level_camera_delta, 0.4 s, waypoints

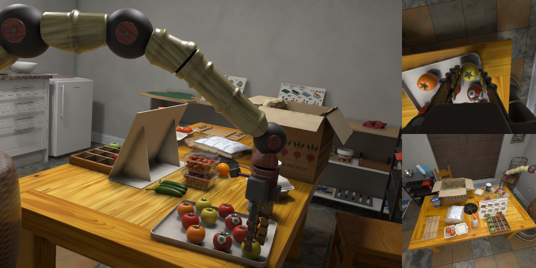R 189 468 870, -1 100 0, -51 -1 -86, 47. Base. Camera 1302, 2 22 97, 99 -11 0

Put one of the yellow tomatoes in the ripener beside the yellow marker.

R500495500500500500496 B500500500
